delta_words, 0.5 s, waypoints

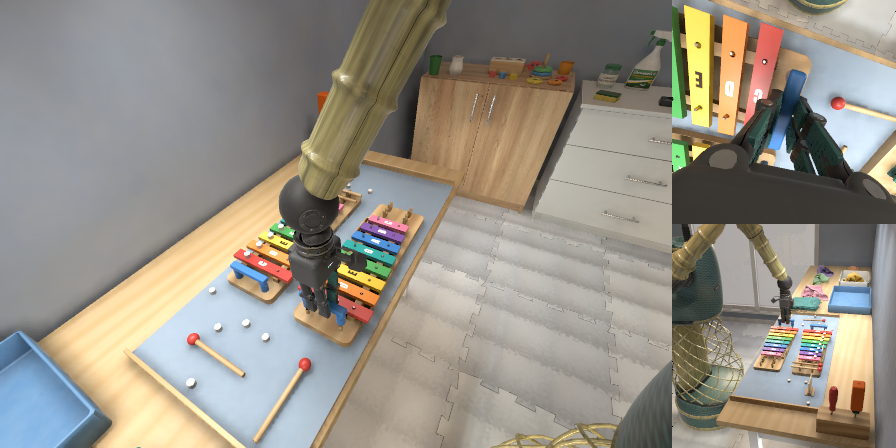R -50 489 356, 0 100 0, -52 0 -86, 17. Base. Camera 581, -3 64 77, 100 5 0

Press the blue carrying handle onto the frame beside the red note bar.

R left 1 down 4 near 2 tipaway 0 close 8 B500500500
